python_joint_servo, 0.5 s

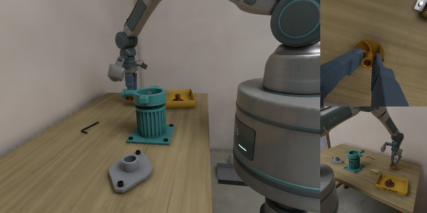R joints 41 56 76 0 47 -29, 536 -437 860, 0 0 -100, 21 98 0, 23. Torso joints 216. Camera 387 555 1121, 1 -95 -32, -100 0 -5
arm.servo_j([0.713, 0.981, 1.331, -0.003, 0.822, -0.503])
arm.gripper.move(0.023)
torso.move(0.216)

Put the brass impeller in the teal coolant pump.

arm.servo_j([0.652, 0.711, 1.569, -0.002, 0.852, -0.364])
arm.gripper.move(0.000)
